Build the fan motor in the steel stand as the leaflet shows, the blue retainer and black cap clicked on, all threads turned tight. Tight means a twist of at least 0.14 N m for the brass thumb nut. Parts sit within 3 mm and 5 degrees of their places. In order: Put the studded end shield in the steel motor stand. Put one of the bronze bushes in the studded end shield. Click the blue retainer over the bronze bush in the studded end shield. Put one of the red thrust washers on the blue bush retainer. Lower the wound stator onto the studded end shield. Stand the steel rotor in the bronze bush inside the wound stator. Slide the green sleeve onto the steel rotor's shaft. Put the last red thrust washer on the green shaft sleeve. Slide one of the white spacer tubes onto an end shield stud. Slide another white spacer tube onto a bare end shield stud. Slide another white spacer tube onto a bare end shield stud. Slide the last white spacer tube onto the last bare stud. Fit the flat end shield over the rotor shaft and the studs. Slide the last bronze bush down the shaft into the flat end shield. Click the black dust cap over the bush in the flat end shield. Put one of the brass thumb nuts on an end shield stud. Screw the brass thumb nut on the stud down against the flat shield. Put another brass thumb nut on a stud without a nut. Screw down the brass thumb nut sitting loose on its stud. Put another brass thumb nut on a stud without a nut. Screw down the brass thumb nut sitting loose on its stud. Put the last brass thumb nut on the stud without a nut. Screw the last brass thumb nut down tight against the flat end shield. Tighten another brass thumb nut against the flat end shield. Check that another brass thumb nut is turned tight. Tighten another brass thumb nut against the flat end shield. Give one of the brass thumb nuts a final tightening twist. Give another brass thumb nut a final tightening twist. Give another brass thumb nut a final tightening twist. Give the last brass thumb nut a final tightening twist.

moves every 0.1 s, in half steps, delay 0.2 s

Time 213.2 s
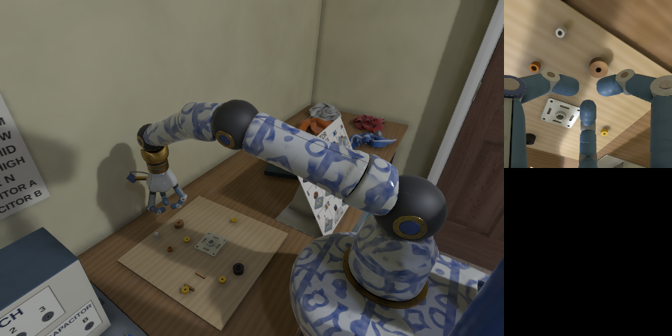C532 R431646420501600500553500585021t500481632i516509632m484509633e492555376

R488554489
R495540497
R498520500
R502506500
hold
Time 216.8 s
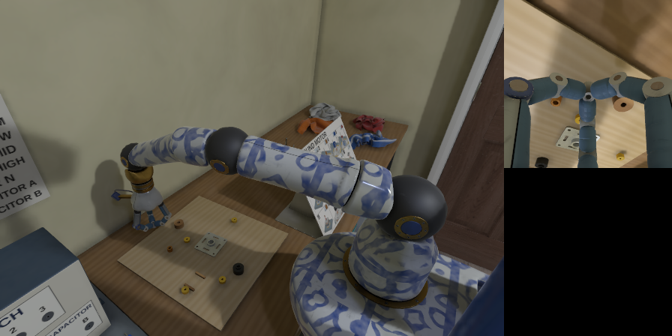C532 R422653413500600500553500585007t500489632i510506632m490505632e489566374

hold
R500498500
hold
hold
B500494500
B500481500
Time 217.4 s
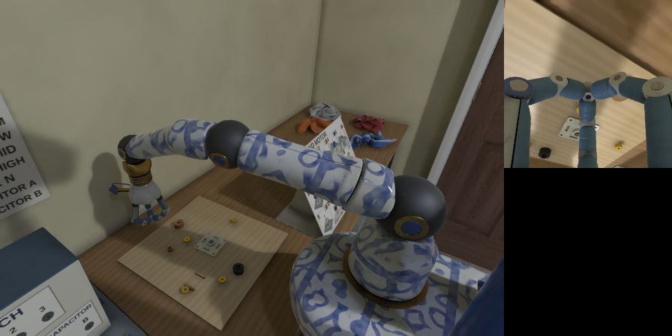C532 R422648413500600500553500585007t500489632i510506632m490505632e490562374

B500468500
B500459500
B500452500
B500448500
B500447500
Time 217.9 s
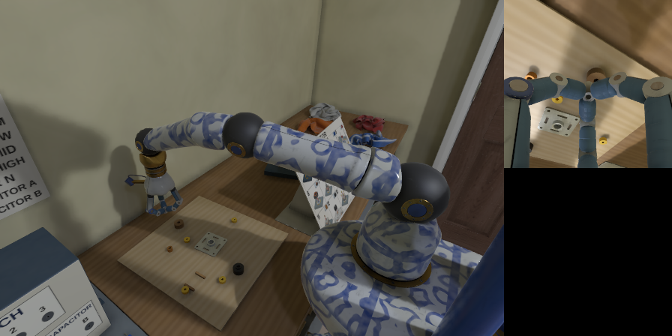C532 R431648426500600500553500585007t500489632i510506632m490505632e497562384

B500451500
B500457500
B499466500
B499479500
hold
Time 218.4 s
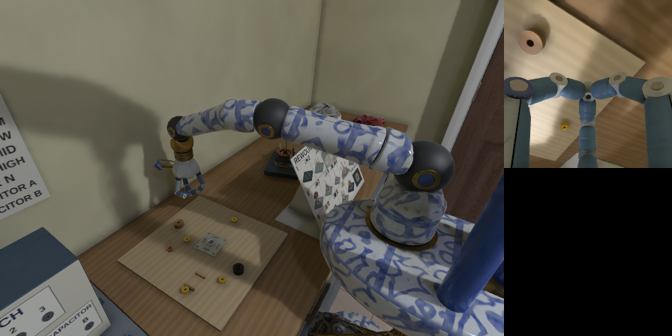C532 R447648447500600499553500585007t500489632i510506632m490505632e513562406

hold
hold
hold
hold
hold
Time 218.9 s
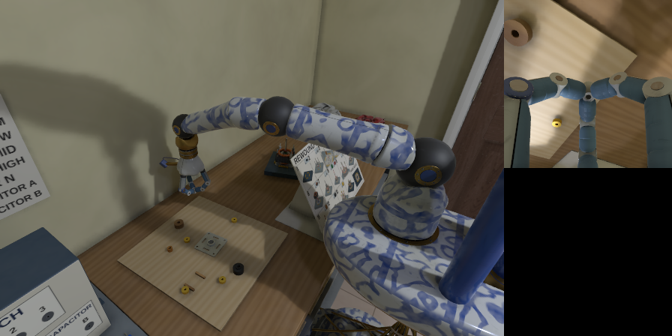C532 R449648450500600500553500585007t500489632i510506632m490505632e516562410

R500478500500502500500
R503454503
R518438512500506500500
R534434529500512500500
R554450548500514500500
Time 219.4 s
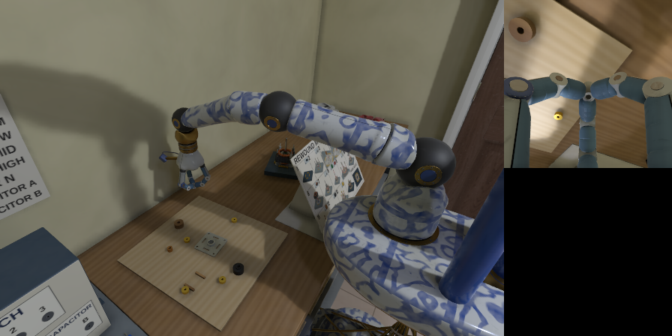C532 R450642450500600500554500584007t500489632i510506632m490505632e517559410

R570476560500512498500
R577490566500512498500
R576496568500514500500
R578498568500514500500
R578500568499512498500
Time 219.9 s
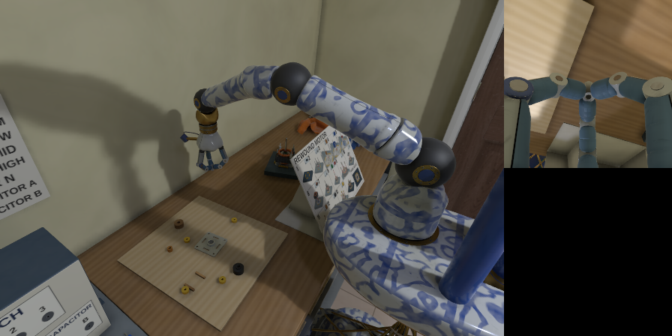C532 R464633463500600500563500577007t500489632i510506632m490505632e524544414

R580500569499514498500
R578500568500514500500
R577498566502512499500
R579498566500514498500
R578500568500514500500
